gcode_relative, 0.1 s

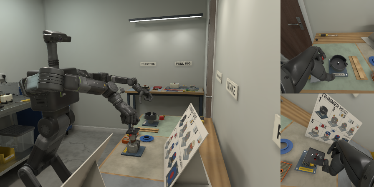R 536 -132 1045, 1 6 -100, 98 -20 0, 11, tips 17 28 107, 18 64 107, 6 44 69, -10 42 62, -22 41 55. L 498 405 1036, 17 -53 -83, -95 -30 0, 41, tips 15 -4 125, 16 -76 109, 7 -43 74, -9 -40 66, -21 -39 59. Base. Camera 845 -1059 1420, -25 95 -20, 97 25 -3

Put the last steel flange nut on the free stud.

T1 G91 G1 X-6.5 Y-12.8 Z3.7 A3.3 B-0.9 C0.0 S14.8
T1 M100 (ring) 0.0 -0.1 1.4
T1 M100 (little) -0.2 -0.1 1.4
T2 G91 G1 X7.4 Y15.6 Z-10.2 A3.3 B1.1 C1.3 S29.1
T2 M100 (thumb) 0.0 -6.0 -7.6
T2 M100 (index) 0.5 2.4 0.6
